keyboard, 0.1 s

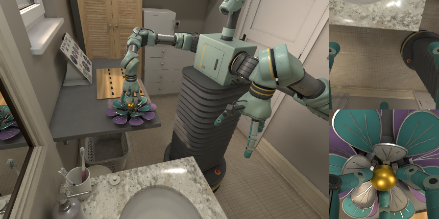R -139 566 836, 0 100 0, -88 0 48, 42, tips 0 -29 145, 25 15 146, -24 14 145. L 281 369 415, 0 100 0, -79 0 61, 142, tips 0 82 147, 71 -41 147, -71 -41 147. Base. Camera 645, 5 58 81, 100 -9 0

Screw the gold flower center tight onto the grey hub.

R> q8 x1
